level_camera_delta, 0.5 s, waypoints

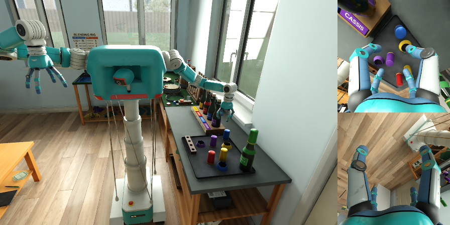R -511 245 744, 0 100 0, 99 0 14, 126, tips 0 -73 123, 72 0 123, 0 72 123, -72 0 123. L 404 589 1141, -1 100 1, 99 1 16, 70, tips 0 42 123, 42 0 123, 0 -42 123, -42 0 123. Base. Camera 793, 1 44 90, 100 -2 0

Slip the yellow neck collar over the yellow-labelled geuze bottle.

R500500500t500500500i500500500m500500500r500500500 L525593434500497500501t500500500i500500500r500500500 B500500500
